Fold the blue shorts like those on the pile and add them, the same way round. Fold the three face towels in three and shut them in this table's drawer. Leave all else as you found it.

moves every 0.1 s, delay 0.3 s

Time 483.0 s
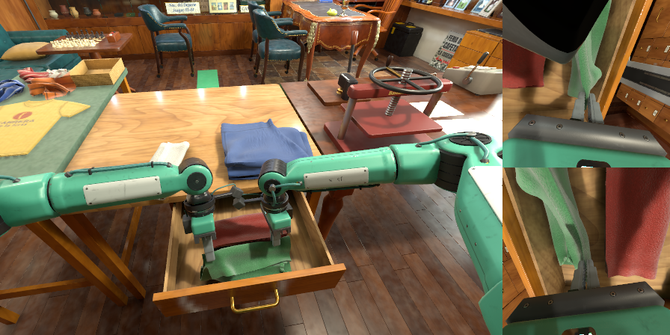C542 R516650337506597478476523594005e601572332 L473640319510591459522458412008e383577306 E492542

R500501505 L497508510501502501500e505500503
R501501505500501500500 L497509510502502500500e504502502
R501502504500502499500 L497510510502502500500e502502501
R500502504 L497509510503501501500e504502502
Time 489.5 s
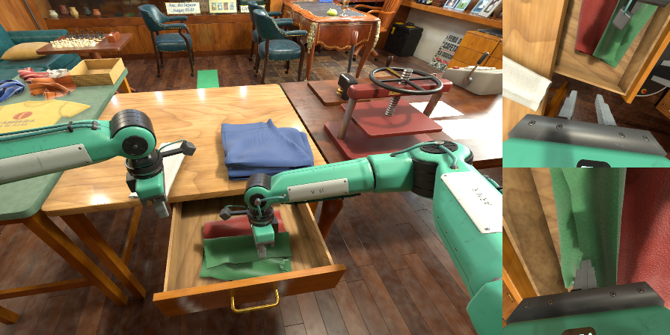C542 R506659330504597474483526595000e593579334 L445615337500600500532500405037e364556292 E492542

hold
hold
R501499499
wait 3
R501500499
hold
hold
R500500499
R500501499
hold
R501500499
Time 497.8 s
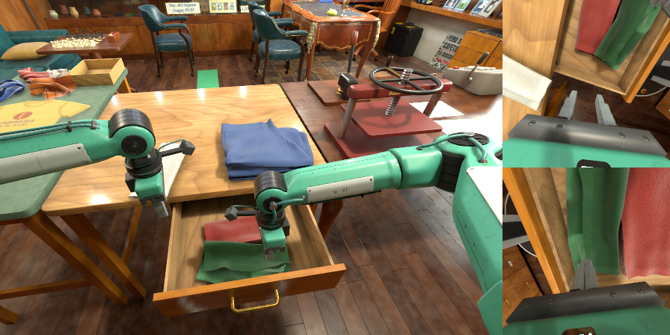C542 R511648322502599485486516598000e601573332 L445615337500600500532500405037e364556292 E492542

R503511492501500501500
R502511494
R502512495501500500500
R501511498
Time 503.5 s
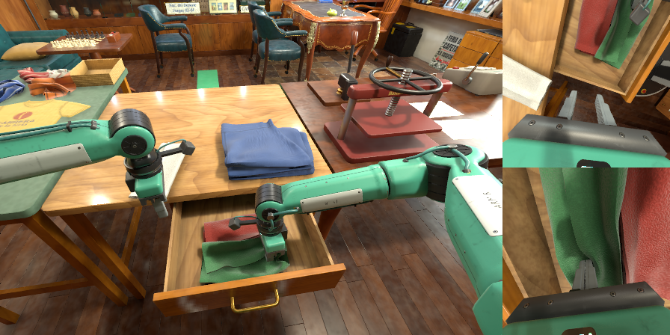C542 R512662330503599486478514596000e598579332 L445615337500600500532500405037e364556292 E492542

R500488494
R500486493500501500500
R501486494500502500500
R501486496
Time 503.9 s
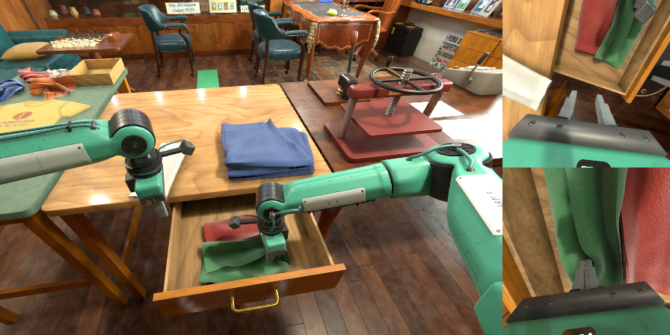C542 R511658328502599487478513597000e600578332 L445615337500600500532500405037e364556292 E492542

R501486498501501500506
R501486500501501500500
R501486500501501500505
R502486501501501500500
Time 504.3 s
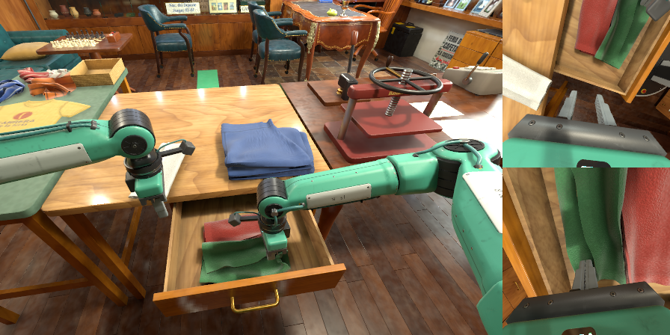C542 R512653327502599488480513597003e601575332 L445615337500600500532500405037e364556292 E492542

R502486501501501500500
R502485501501501500500
R502486501501501500500
R502489502501501500500
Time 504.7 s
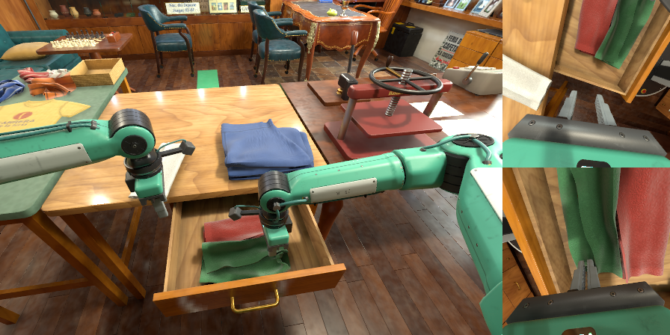C542 R512647328502599489482511598005e602572331 L445615337500600500532500405037e364556292 E492542

R501492501
R500495500
hold
hold
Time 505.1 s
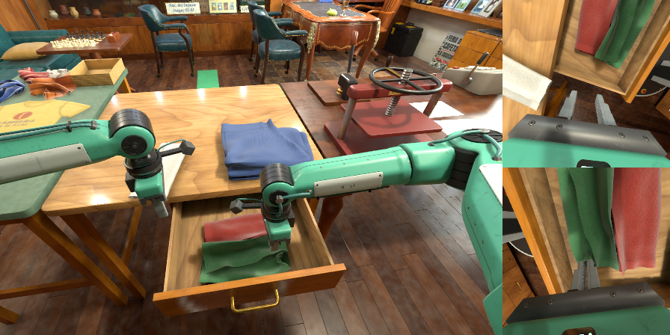C542 R513642329501600490483510598005e604569331 L445615337500600500532500405037e364556292 E492542

R499502501499499500504
R497505502498498500511
R495509503497497500500
R494511503496496500508
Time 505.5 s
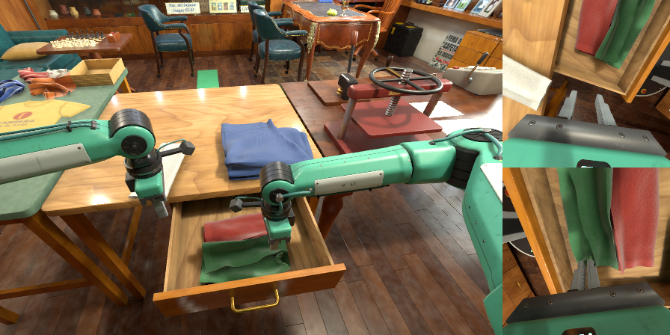C542 R513642329502599490482510598009e603570331 L445615337500600500532500405037e364556292 E492542

R495513503495495500500
R495514503495494501503
R496514501496496501500
R498515500497498500500e493506502
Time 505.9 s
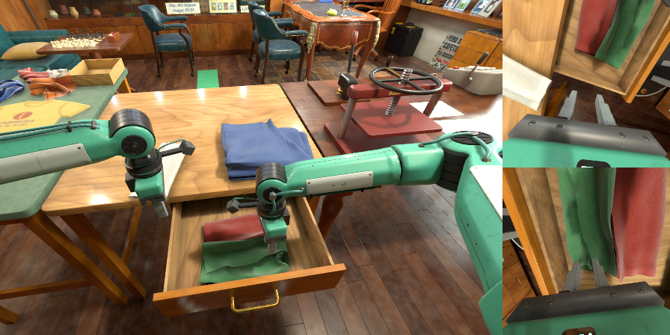C542 R511647331503599484477516596024e600573332 L445615337500600500532500405037e364556292 E492542

R499515500499499500500
R499515500
R500512499
R500508499
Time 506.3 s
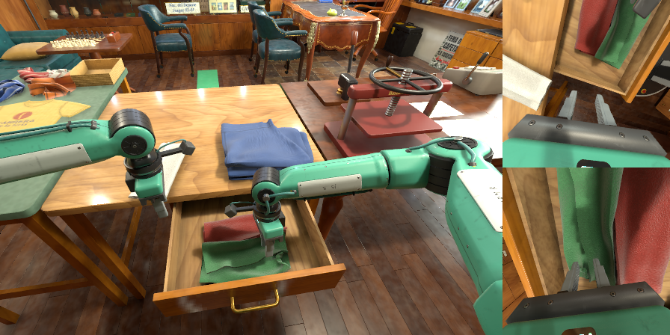C542 R509654331503598479473521594027e597576333 L445615337500600500532500405037e364556292 E492542

R500504499
hold
hold
hold
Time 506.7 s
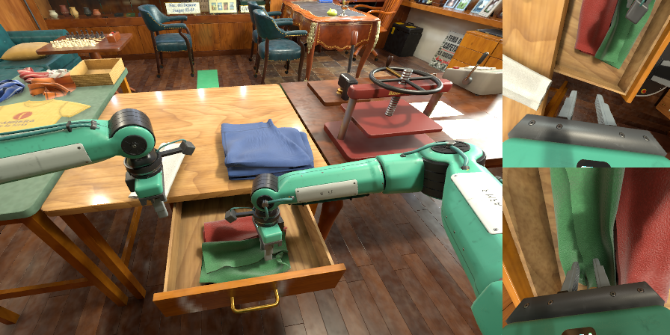C542 R509658331503598479472520594027e597578333 L445615337500600500532500405037e364556292 E492542

R501500500
R500501500
R500502499
R500502499
R501502499
R501502499
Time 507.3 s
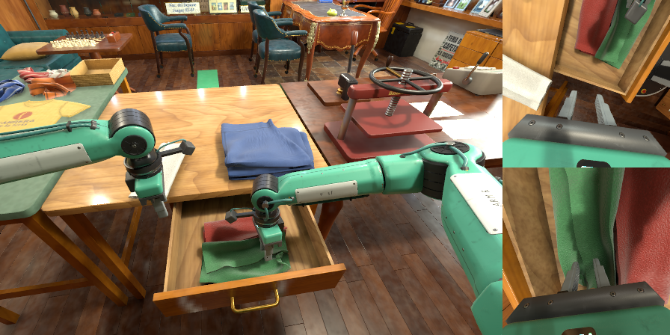C542 R509659331503598480473520594027e596578333 L445615337500600500532500405037e364556292 E492542

R500502500
R500502500
R500502499
R501502499
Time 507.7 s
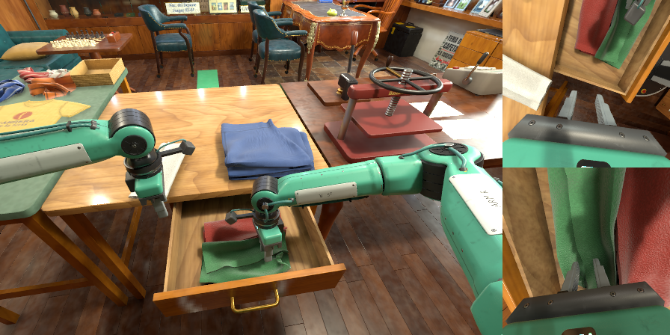C542 R509660331503598480473520594027e596579333 L445615337500600500532500405037e364556292 E492542

R501503499
R500503499
R500499499
hold
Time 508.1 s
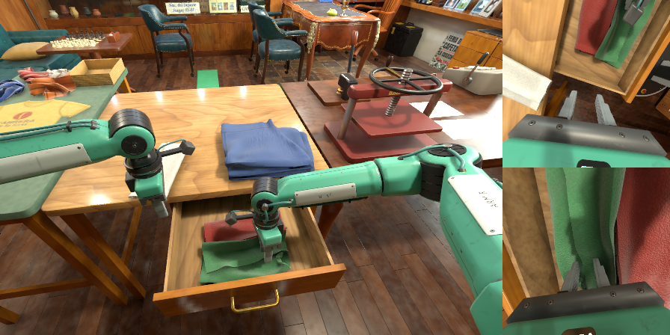C542 R509661332503598480473520594027e596580333 L445615337500600500532500405037e364556292 E492542

hold
hold
hold
hold
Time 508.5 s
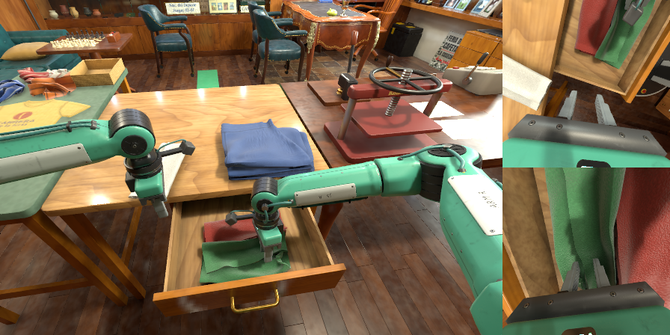C542 R509661332503598480473520594027e596580333 L445615337500600500532500405037e364556292 E492542

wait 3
R501501499503499500500
R501501499507499501500
R500501499509500501500
R500501499508500501500
R500501499508500501500
R500501500508500501500
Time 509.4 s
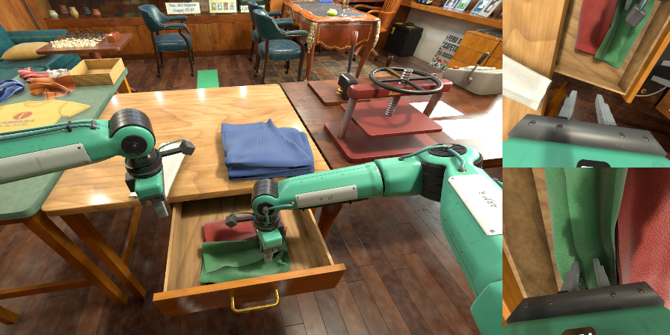C542 R509661331502599486472514595027e597579333 L445615337500600500532500405037e364556292 E492542

hold
hold
hold
R500500499501500500500
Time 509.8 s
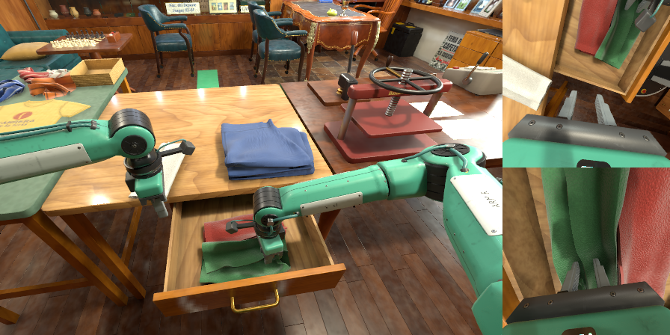C542 R509662332501600498472503596027e598579332 L445615337500600500532500405037e364556292 E492542

R500500499501500500496
R500500500
R500500501500500500496
R500500502
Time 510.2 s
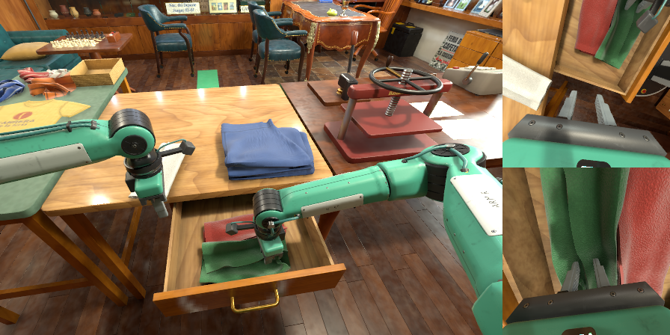C542 R509662332501600499472502596023e598579332 L445615337500600500532500405037e364556292 E492542

R500500502500500500496
R499500502
R499500502500500500496
R500500502
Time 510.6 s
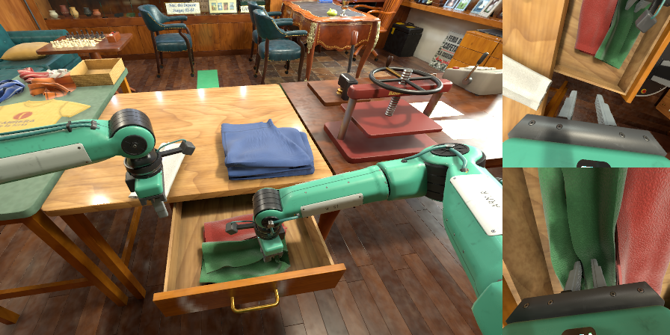C542 R509662332501600498472502596016e597579333 L445615337500600500532500405037e364556292 E492542

R500500502500500500497
R500500502
R500500502500500500497
R499500502
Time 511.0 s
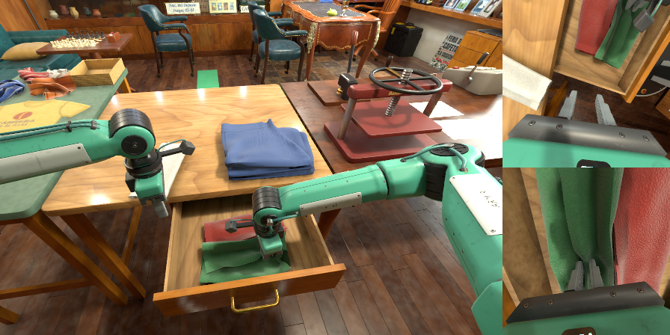C542 R508662333501600498472502596009e597579333 L445615337500600500532500405037e364556292 E492542

R499500501500500500497
hold
hold
hold
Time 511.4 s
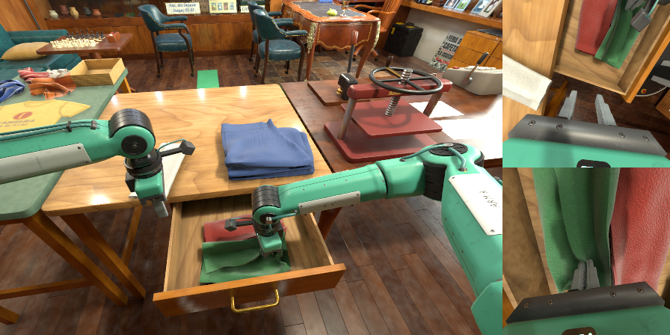C542 R508662334501600498472502596003e597579333 L445615337500600500532500405037e364556292 E492542

hold
R501500500501500500506
hold
hold
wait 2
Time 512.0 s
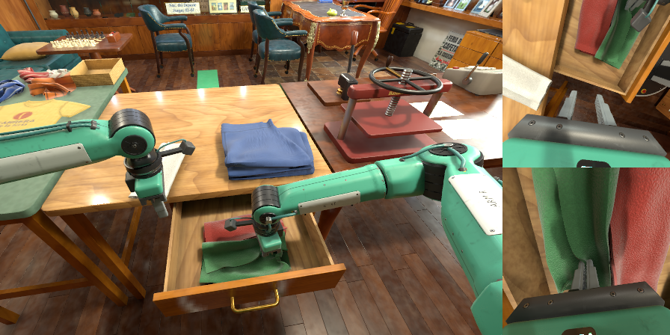C542 R508662334501600498472502596003e597579333 L445615337500600500532500405037e364556292 E492542

R500498499499500500500
R500496499498500500500
R500493498497501500500
R500491497497502500500
R500490495496502500500
R500491493495503500500
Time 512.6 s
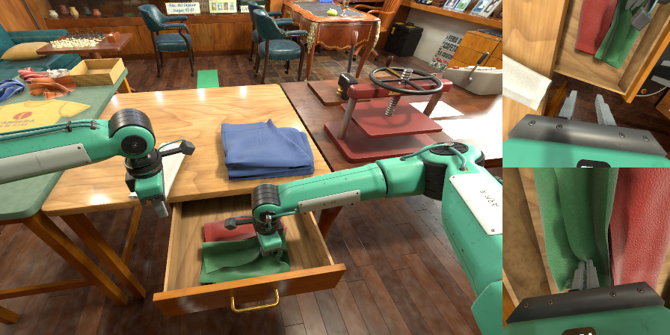C542 R508660334501600496472505596003e597578333 L445615337500600500532500405037e364556292 E492542

R500492492495503499500
R499494491496503499500
R499496490496503499500
R500497488496503499500
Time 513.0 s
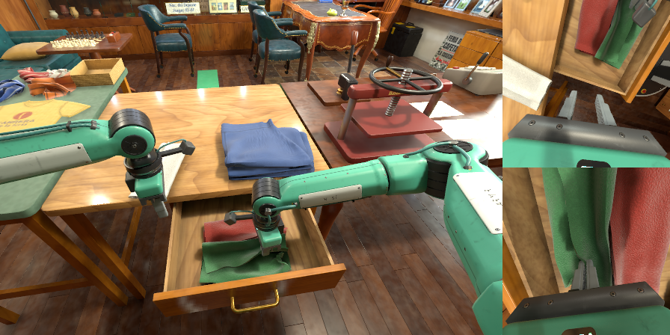C542 R508657332501599489476511596003e597577333 L445615337500600500532500405037e364556292 E492542

R500498488496503499500
R500499489496503499500
R500501489496503499500
R500502490496503499500
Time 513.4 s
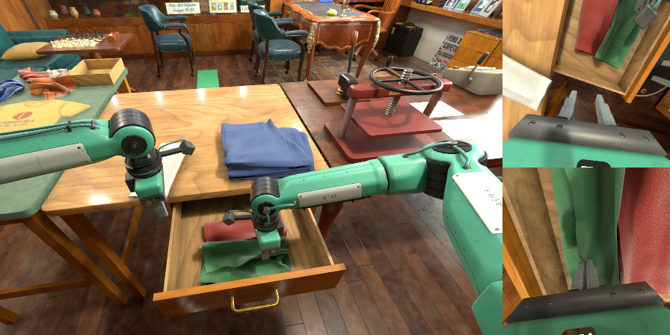C542 R508656327502599484481517597003e597578333 L445615337500600500532500405037e364556292 E492542

R500502491497502499500
R500502494498502499500
R500501496
hold
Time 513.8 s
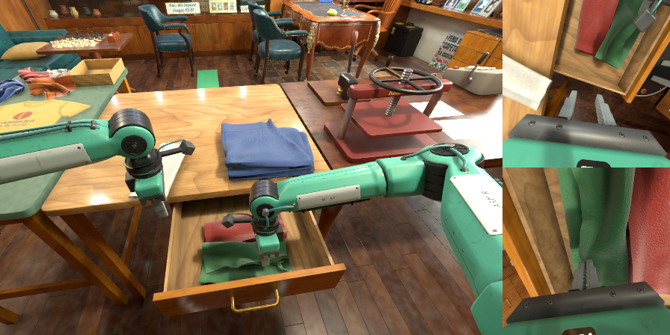C542 R508657323503597478485522596003e597579333 L445615337500600500532500405037e364556292 E492542

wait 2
R500498500
R500495501
R501492502
R501491501
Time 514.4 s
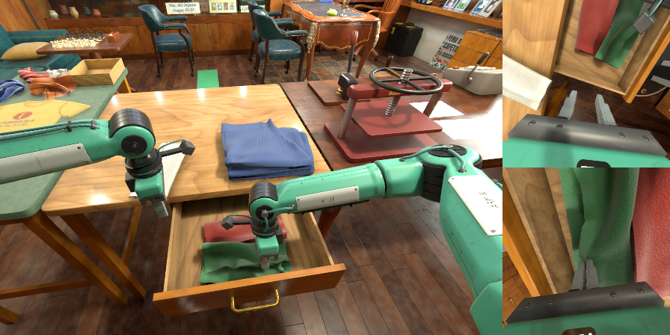C542 R508657323503597477486523596003e596580333 L445615337500600500532500405037e364556292 E492542

R501491500499500500500e498492502
R501493498498500499500e498494502
R501495494
R501499491499501499500
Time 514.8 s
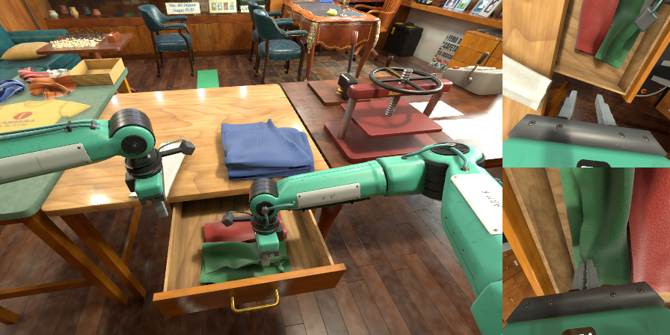C542 R508653323503597477486523596003e597577333 L445615337500600500532500405037e364556292 E492542

R502502491
R501505493499501500500
R500507495
R500508497
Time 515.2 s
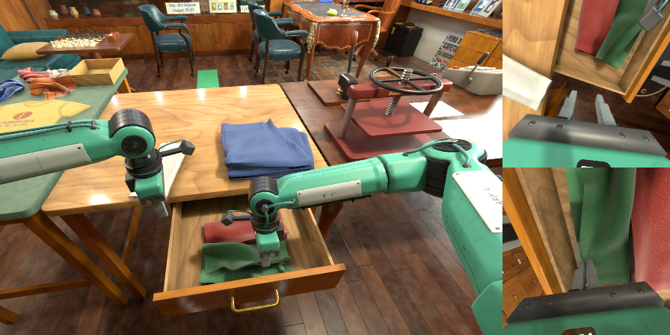C542 R508653321504597475487525596003e597577333 L445615337500600500532500405037e364556292 E492542

R500506498
R500504498
hold
R500501499
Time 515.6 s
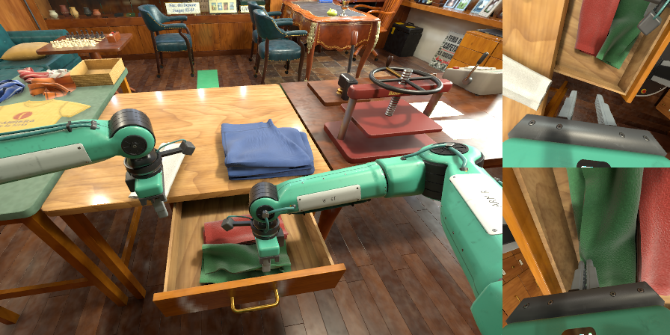C542 R508656319504597475487526596003e596579333 L445615337500600500532500405037e364556292 E492542

hold
hold
R501497500500500500513
R501494500500500500514
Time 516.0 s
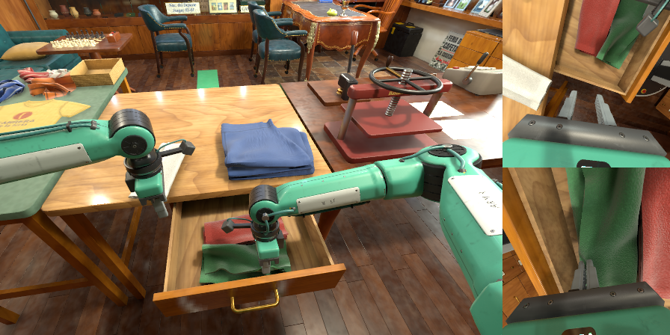C542 R508657319504597475487526596003e596580333 L445615337500600500532500405037e364556292 E492542

R501490500
R501487500
R502486500501500500500
R502486501502500500500
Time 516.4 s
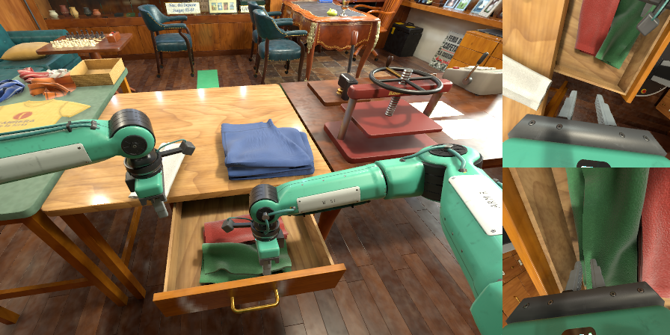C542 R508655319504597475487526596017e597579333 L445615337500600500532500405037e364556292 E492542

R502487502
R502487502501500500500
R502486502502500500500
R502486503503500501503
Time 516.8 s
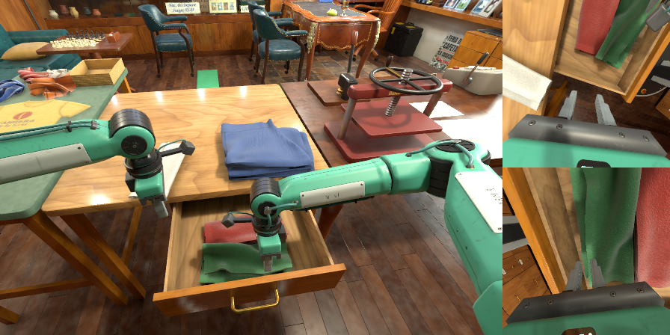C542 R509650320504597476487524596017e598576333 L445615337500600500532500405037e364556292 E492542

R502487505503500501500
R502488506502499500500
R501488506502499500500
R501488506502500500500
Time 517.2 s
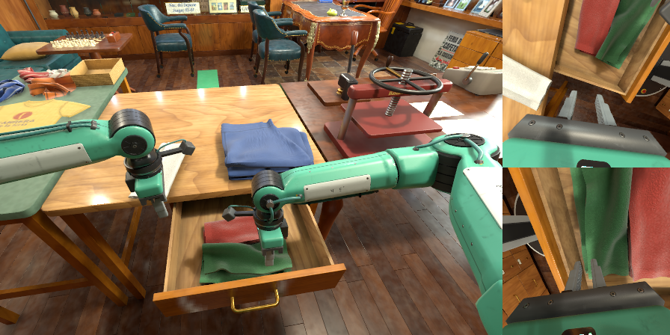C542 R510644321503598479487521597020e600572333 L445615337500600500532500405037e364556292 E492542

R501488506502500500500
R501488507503499501500
R501488507
R501489507502500500500
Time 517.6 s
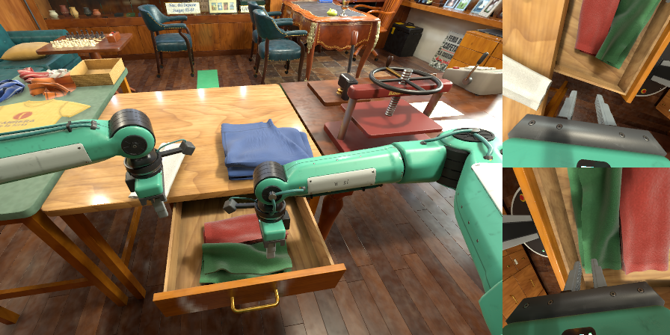C542 R510639324503598482487518597020e601569333 L445615337500600500532500405037e364556292 E492542

R501491506
R501493504501500500500
hold
R500498500
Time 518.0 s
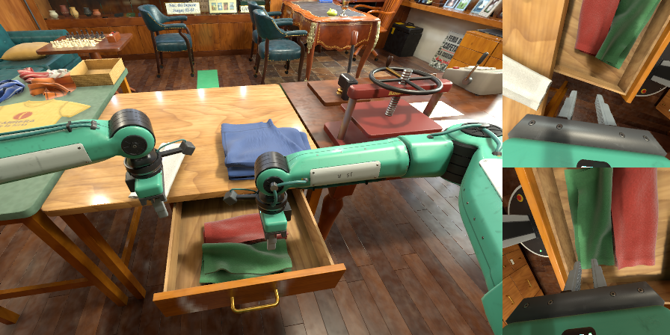C542 R511634328502599486486515598020e601567332 L445615337500600500532500405037e364556292 E492542

hold
hold
B500501500
B503507497
B509518491
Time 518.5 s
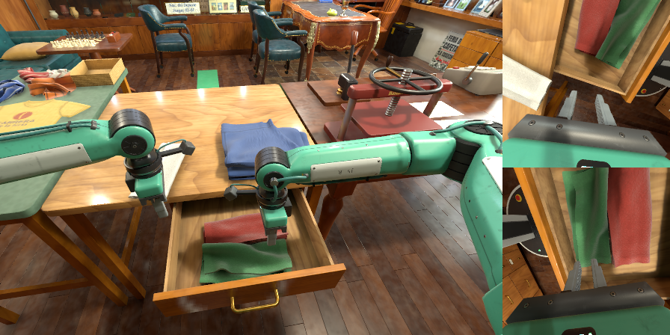C542 R511634329502599486486514598020e602566332 L445615337500600500532500405037e364556292 E492542

B516530485
B522541481
B526549477
B528553475
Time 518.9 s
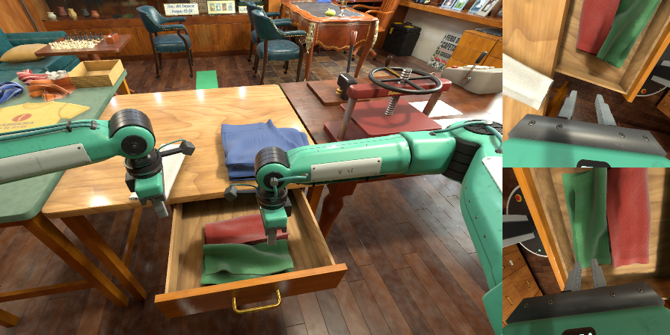C542 R510634329502599486486514598020e600566333 L444615337499600500532500405037e363556292 E492542

B528552475
B526549476
B522543479
B517534484
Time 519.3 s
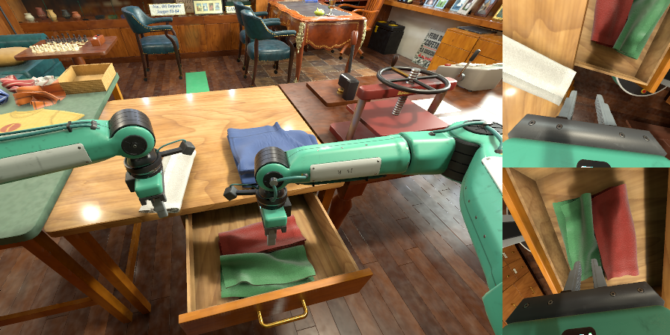C542 R511634329502599486486514598020e600566333 L445615337500600500532500405037e362556294 E492542

B511522489
B505510495
hold
hold
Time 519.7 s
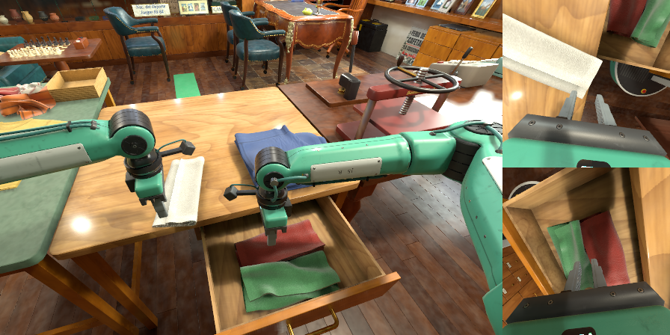C543 R511634328503599486486514598020e602566332 L445615336500600500532500405037e365556292 E492542

hold
hold
hold
hold
